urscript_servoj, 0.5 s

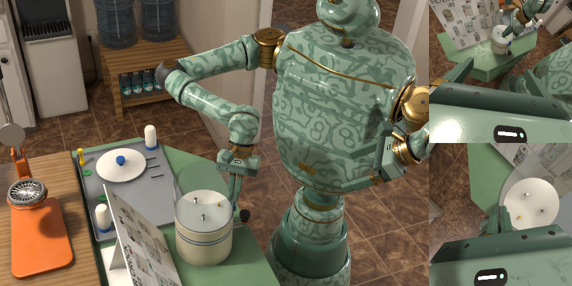R joints 86 35 -91 125 88 -95 -85, 419 -71 238, 39 17 -91, 43 -90 1, 5. L joints 58 78 -25 135 -86 81 -35, 333 200 440, 26 -70 -66, -94 -35 0, 110. Torso joints 445. Base. Camera 1227 512 1266, -59 -48 -65, -64 77 2
servoj([1.5085, 0.6045, -1.5899, 2.1752, 1.5380, -1.6539, -1.4750]) # right
rq_move(243) # right
servoj([1.0152, 1.3637, -0.4409, 2.3555, -1.4941, 1.4198, -0.6172]) # left
rq_move(0) # left
set_torso([0.445])
set_base([0.000, 0.000, 0.0000])

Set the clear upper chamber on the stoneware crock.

servoj([1.5076, 0.6042, -1.5900, 2.1731, 1.5371, -1.6526, -1.4770]) # right
rq_move(194) # right
set_base([0.000, 0.000, 0.0003])
